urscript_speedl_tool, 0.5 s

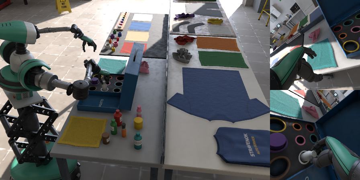R -233 1093 1632, 3 100 -4, 79 0 61, 16, tips 16 29 125, 24 62 126, 7 59 125, -10 43 56, -22 42 51. L -389 1008 1990, 1 100 0, -99 1 -11, 66, tips 15 -6 125, 23 -88 126, 6 -87 126, -10 -40 66, -22 -39 59. Base. Camera 2002, 0 58 81, 100 0 0

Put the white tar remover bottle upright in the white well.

speedl(in_tool([0.000, 0.000, 0.003, 0.00, 0.00, 0.00]), a=5) # right
rq_move(207) # right
set_thumb([-0.006, -0.036, 0.010]) # right
set_index([0.007, 0.031, 0.012]) # right
set_middle([0.000, 0.008, 0.002]) # right
set_ring([0.000, 0.000, 0.000]) # right
set_little([0.000, 0.000, 0.000]) # right
speedl(in_tool([0.000, 0.000, 0.000, 0.00, 0.00, 0.00]), a=5) # left
rq_move(78) # left
set_thumb([0.000, 0.000, 0.000]) # left
set_index([0.000, 0.000, 0.000]) # left
set_middle([0.000, 0.000, 0.000]) # left
set_ring([0.000, 0.000, 0.000]) # left
set_little([0.000, 0.000, 0.000]) # left
set_base([0.000, 0.000, 0.000])
